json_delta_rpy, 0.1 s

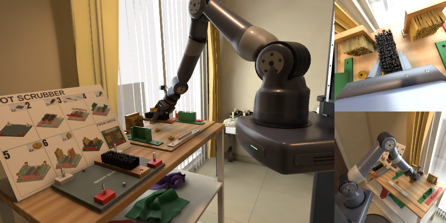R 429 -466 66, 51 -40 -76, -60 -80 2, 45. Base. Camera 417 587 314, -4 -98 -20, -100 5 -6

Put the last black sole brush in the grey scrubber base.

{"arm": {"position": {"x": 0.6, "y": 3.8, "z": 22.4}, "rotation": {"roll": -0.6, "pitch": -0.7, "yaw": -0.3}, "grip": 0.32}}
